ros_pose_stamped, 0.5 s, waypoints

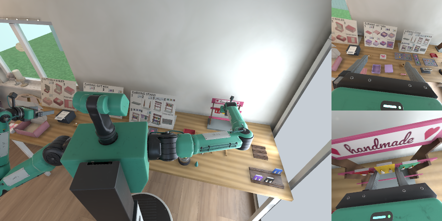R 621 -758 169, 60 -18 -78, -27 -96 1, 47. L 336 452 488, 80 -29 -53, -34 -94 0, 110. Base. Camera -413 -236 1096, 76 -2 -65, -3 -100 -2
right_pose: {position: {x: 0.6214, y: -0.7584, z: 0.1686}, orientation: {x: 0.934, y: -0.125, z: 0.330, w: 0.052}}
right_gripper: {position: 0.0474}
left_pose: {position: {x: 0.3365, y: 0.4524, z: 0.4881}, orientation: {x: 0.862, y: -0.154, z: 0.477, w: 0.083}}
left_gripper: {position: 0.1100}
base: {forward: 0.0000, left: 0.0000, turn_left: 0.000}

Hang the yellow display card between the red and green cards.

right_pose: {position: {x: 0.6193, y: -0.7579, z: 0.1587}, orientation: {x: 0.934, y: -0.126, z: 0.330, w: 0.052}}
right_gripper: {position: 0.0448}
left_pose: {position: {x: 0.3367, y: 0.4524, z: 0.4881}, orientation: {x: 0.861, y: -0.154, z: 0.477, w: 0.083}}
base: {forward: -0.0001, left: -0.0001, turn_left: 0.000}
